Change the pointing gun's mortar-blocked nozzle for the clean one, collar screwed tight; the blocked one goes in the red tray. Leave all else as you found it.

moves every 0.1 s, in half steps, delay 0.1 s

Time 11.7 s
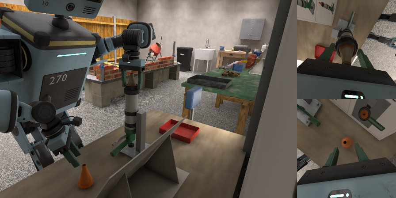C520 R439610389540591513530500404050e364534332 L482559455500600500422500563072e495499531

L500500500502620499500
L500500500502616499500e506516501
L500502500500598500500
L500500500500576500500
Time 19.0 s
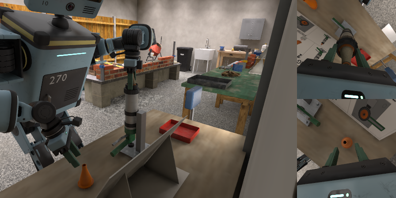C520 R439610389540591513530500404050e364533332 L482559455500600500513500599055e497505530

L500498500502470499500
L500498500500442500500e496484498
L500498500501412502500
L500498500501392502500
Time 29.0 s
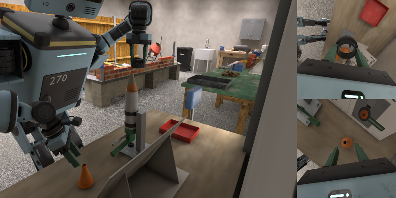C520 R439610389541591512530500404050e364534332 L489535481500600499592500460054e482482558

L518580565503512501500e503552561
L514594549503512501500e506552547
L512600538500512500500e505548535
L508602529500510500500
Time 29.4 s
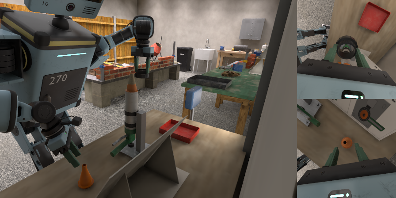C520 R439610389541591513530500404050e364534332 L492554492499600500587501451054e483493568

L506604523500510500500
L505606518499510498500
L505608514499510498500
L502606510500510500500e515544497
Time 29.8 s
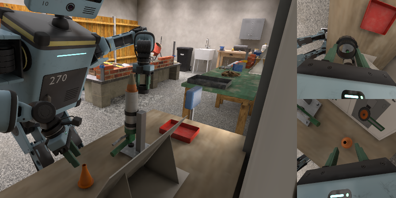C520 R439610389541591512530500404050e364534332 L493577497500600500583500445054e486504571

L503606508500510500500e516540489
L503608508500510500500
L502606506500510500500e515560490
L501606504499508498500e514566488
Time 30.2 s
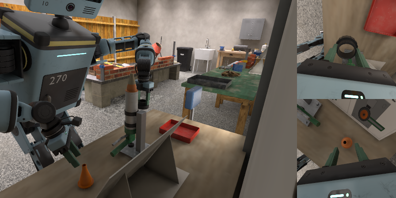C520 R439610389541591512530500404050e364533332 L493600498499600500579501439054e490515568

L501608502499508498500e513568486
L501604502500508500500e510572486
L502592499499508498500e508558480
L500578500499506498500e507542478
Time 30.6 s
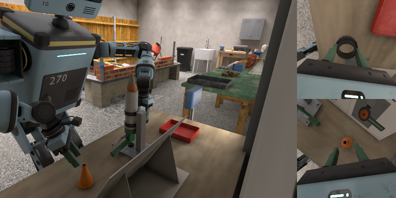C520 R439610389541591512530500404050e364534332 L493622499499600500575501434054e492529565

L498560501500506500500e505530482
L500540500e502524492
L500528500e499524496
L500524500499502498500e497524499
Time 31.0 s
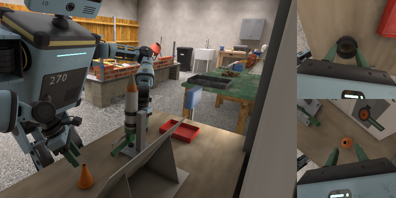C520 R439610389540591512530500404050e364534332 L493632499499600500573501432054e492535562

L500518500e496520501
L500510500e497512502
L500508500500500500500
hold
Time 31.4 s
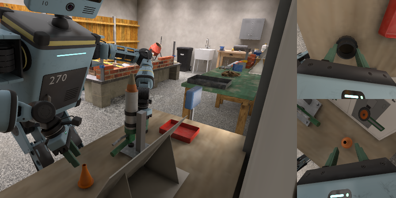C520 R439610389541591512530500404050e364534332 L493634499499600501573501431054e492537562

hold
hold
R500500500500500500486 L500508500499500498518
hold
hold
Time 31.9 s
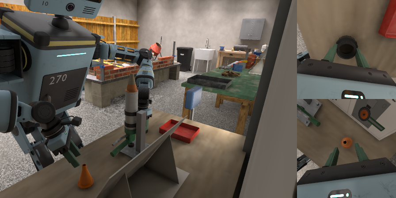C520 R439610389541591512530500404037e364534332 L493635498499600500572501431070e492537562

L501504502
L501490502
L500468500500504500500
L500444500500508500500
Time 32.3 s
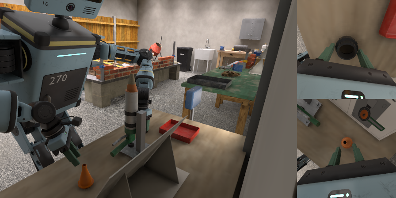C520 R439610389541591512530500404036e364534332 L493632499500600500572500430072e492536563

L500426500500510500500
L502412499500510500500e495452521
L499404498500512500500e494448519
L498396497500514500500e490450521
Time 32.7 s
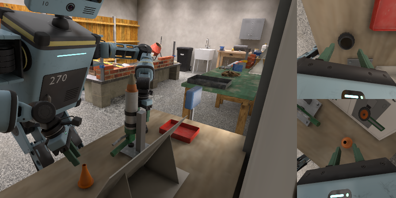C520 R439610389541591513530500404036e364534332 L493614498500600500566500425072e490527568

L498396497501514502500e490456517
L499394496501514502500e490454514
L498398494501514502500e491456508
L497396492500514500500e492456506
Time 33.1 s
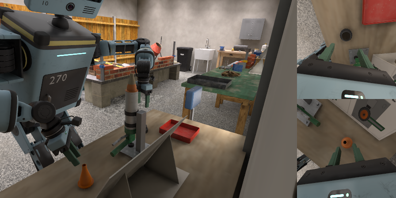C520 R439610389540591512530500404036e364533332 L493591498500600500557500418072e488517572

L496396488500512500500
L495398486501512502500
L496394483500514500500
L494398480500514500500
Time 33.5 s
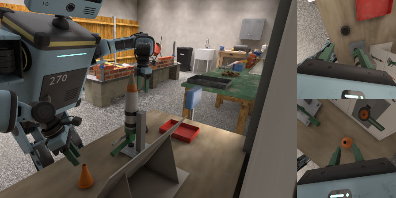C520 R439610389541591512530500404036e364534332 L492569495500600500549500413072e487508571

L493398476501512502500e500450476
L493402469501512502500e500444466
L489406459500512500500
L484418445500510500500
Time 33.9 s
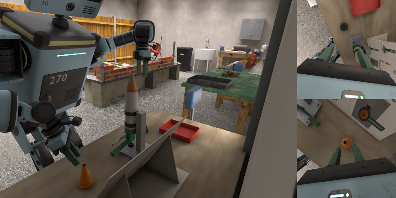C520 R439610389540591513530500404036e364534332 L490547488500600500541500409072e487497565

L481432430500508500500
L478454416
L475478405500502500500
R506510501 L473498402
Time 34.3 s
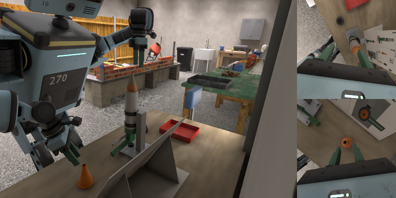C520 R439610389541591512530500404036e364534332 L486537471500600500537500407072e489489547

R512526506 L475512408e505484409
R517538510 L480526429
R519542514 L488540458
R520538511e538514505 L495542482
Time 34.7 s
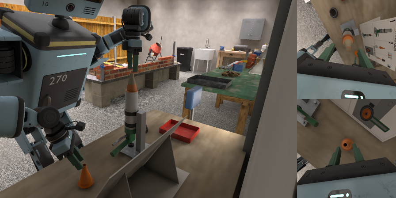C520 R442617390540591513530500404036e370538333 L481542455500600501537501407072e491488531

R516530509 L498536494
R509518506 L500524500
L498512501
hold
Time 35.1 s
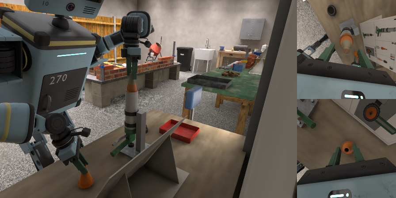C520 R445622392540591513529500404036e375539334 L481547455500600500537500407072e492490531

hold
hold
hold
R500500500500500500473 L500500500500500500460
L500500500500500500460
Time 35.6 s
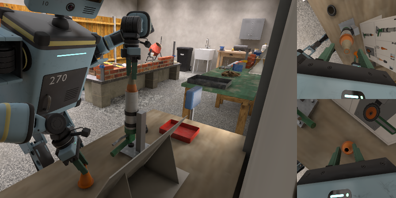C520 R444622392541591512529500404028e375539334 L481547455500600500537500407068e492490531

L500500500500500500460
L500500500500500500460
L500500500500500500470
hold
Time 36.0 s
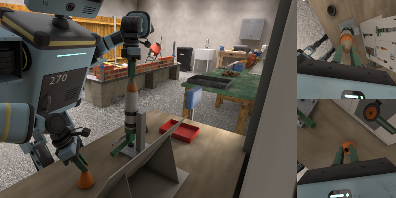C520 R444622392541591512529500404018e375539334 L481547455500600500537500407018e492490531

hold
hold
R499490498 L500488500
R496470498 L503468501
R493446497 L520456511
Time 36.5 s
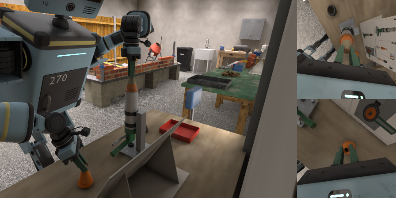C520 R444619391540591512530500404018e373538333 L481544455500600500537500407017e491489531

R493428497500498500500 L545458530
R502420503502494499500 L571472546
R519422514501488497500 L586488554
R533422523499486496500 L593504557
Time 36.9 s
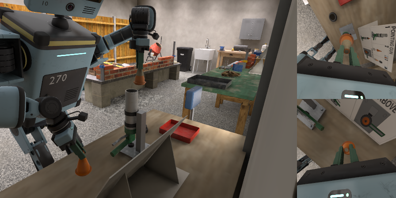C520 R445603392541590515534500406018e370531332 L495538463500600500537500407017e491490539

R536418534501488497500e540464501 L593514557
R533412540502492499500e551458506 L590528557
R530408543500494500500 L586540554
R527408542501496502500 L581554551e503528529
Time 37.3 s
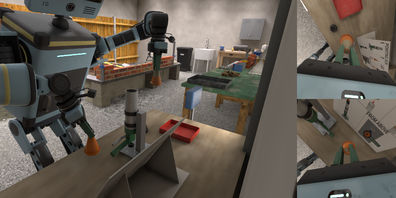C520 R452584400541589517540499408018e379523333 L514543475500600500537500407017e493497548

R526408541501496502500 L574566546
R526408541500496500500 L565576540
R524408542498496501500 L557586536
R526412545499496503500e554444526 L551592531
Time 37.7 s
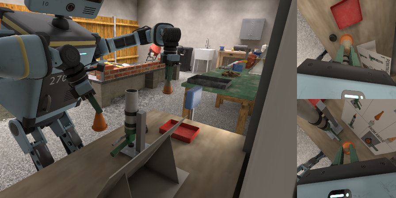C520 R457564409540590518543499410018e390513336 L529560484499600500537500407017e494505552

R530416550501496502500e554444533 L545594527
R533420558500496500500e559444539 L542596525
R535428564500494500500e562452544 L540598526
R537434571e565454552 L542596525
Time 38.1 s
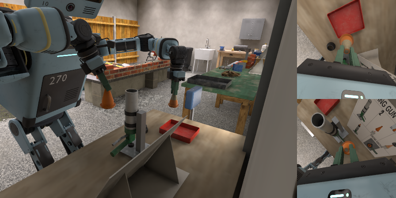C520 R464547421538590519546500411018e403501345 L538581490500600500537500407017e496515553

R541446576501496502500e568460560 L539600524
R545454583500494500500e568462567 L538596523
R545468586500494500500e566470571 L534590520
R545478586502496499500e562478571 L529576517
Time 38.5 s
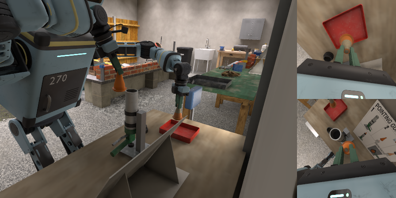C520 R474537438536591520549500413018e418493359 L546602495499600500537500407017e497525550

R541488581502496499500e555486569 L521560512
R535494568502496499500 L513538508
R528500554500496500500 L505516504
R518502536
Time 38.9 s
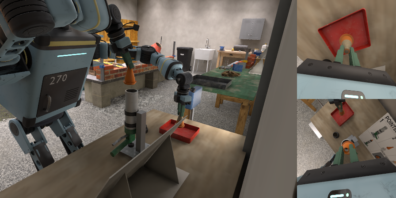C520 R482535454536591522552500414018e428491372 L550611497500600500537500407017e497530547

R506502515
R501500502
hold
hold
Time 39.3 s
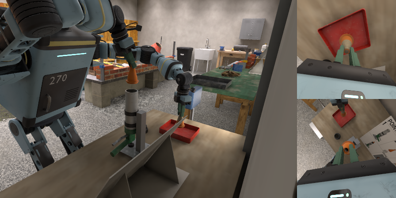C520 R483536455536591522552500415018e430491374 L549611497500600500537500407017e497530547

hold
R498518497 L500516500
R497534492 L500530500
R499540491 L500536500
R498534494 L502530499
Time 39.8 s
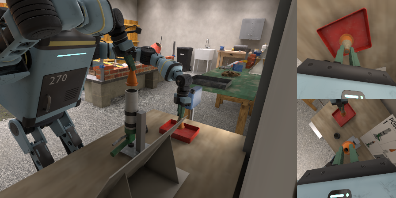C520 R482540455536591522552500415018e430494373 L549615497500600500537500407017e497533546

R499526498 L500526500
R498518501 L500520500
R498516501 L500516500
R500516500 L500514500
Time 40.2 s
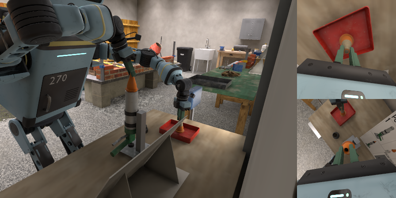C520 R482545454536591522552500415018e430496372 L549620497500600500537500407017e497536545

L500508500
hold
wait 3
L500504500
L500508500
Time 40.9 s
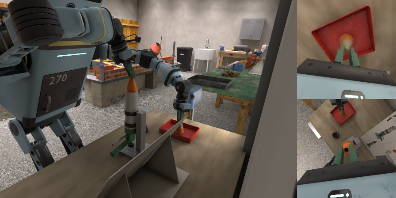C520 R482547454536591522552500415018e431496372 L550621497500600500537500407017e497536544

hold
hold
L500508500500500500500
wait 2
R500504500500500500532 L500508500500500500540
L500508500500500500540
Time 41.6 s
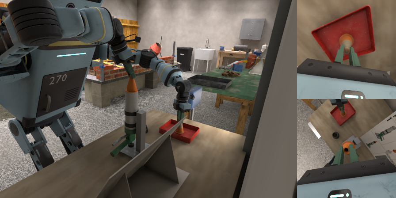C520 R482547454536591522552500415018e431496372 L550621497500600500537500407018e497536544

L500506500500500500540
L500500500500500500537
hold
hold
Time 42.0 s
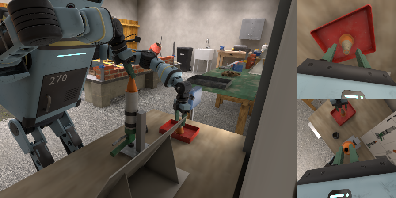C520 R482547454536590522552500415018e431496372 L549623497500600500537500407074e497537544

hold
hold
hold
hold
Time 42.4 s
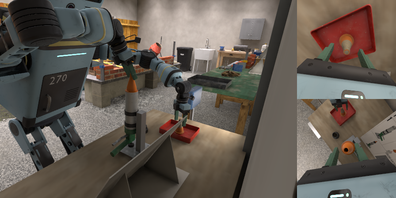C520 R482547454536591522552500415050e431497372 L549622497500600500537500407076e497537544

R498488497e493484500 L500488500
R491470494e488478496 L500468500
R480458482 L486456500
R471456462 L457458501
R464466437 L429472503
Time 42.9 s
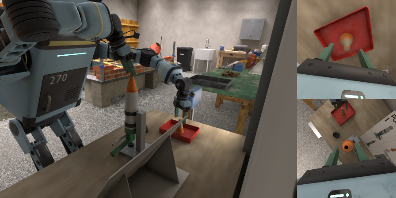C520 R479541451536591522552500415050e426492368 L547616497500600500537500407076e497531549

R460484418 L409490502
R458502408e430516424 L399508502500500500500
R460514404e424522426 L396516501e485492545
R463516409 L396518501e486496536
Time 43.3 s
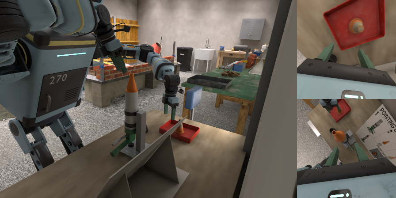C520 R470538434536590523552500415050e411495352 L527614498500600500537500407076e494528561

R465518415 L395522503e488502528
R470518426 L400524504e490508521
R477516443 L407522503e493508515
R487512463 L419520503
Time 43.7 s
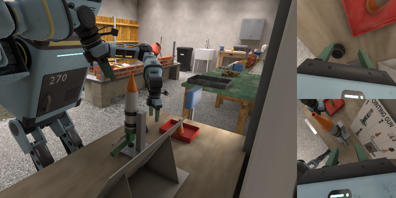C520 R463542416536590523552501415050e397502342 L505619498500600500537500407076e491529566

R494504485 L438516502
L460512501
L481506501
hold
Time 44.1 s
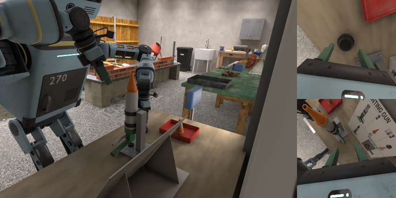C520 R462543413536591522552500415050e395503341 L493622499500600500537500407076e491531567

hold
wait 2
L500518500
L500536500
L500544500
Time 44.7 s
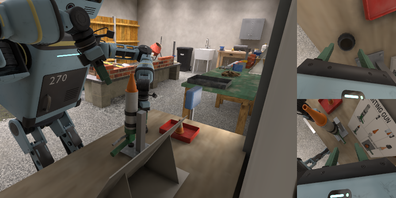C520 R462543413536591522552500415050e395502341 L493624499500600500537500407076e491533566

L499544498
L499538498
L500530500
hold
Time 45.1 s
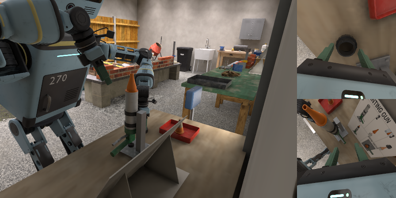C520 R462543413536591522552500415050e395502341 L493633498500600500537500407076e492538563

L500504500
hold
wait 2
L500500500500500500469
hold
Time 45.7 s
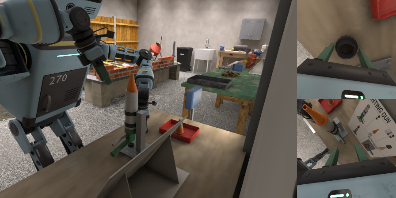C520 R462543413536591522552500415050e395502341 L493634498500600500537500407076e492538563

hold
hold
hold
hold
L500490500500498500500e502488499
